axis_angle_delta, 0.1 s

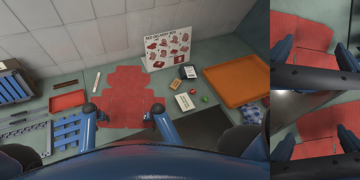R 318 -136 34, 0 4 -100, 8 100 4, 94. L 348 212 34, -1 -4 -100, 8 100 -4, 94. Base. Head -5 61. Camera 96 -5 888, 49 -4 -87, -8 -100 0

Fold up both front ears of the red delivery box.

right position: 0.0 0.0 -0.9; rotation: 0.20 -0.98 -0.02 0.2
left position: 0.0 0.0 -0.8; rotation: -0.03 -1.00 0.07 0.3
base: 0.0 0.0 0.0
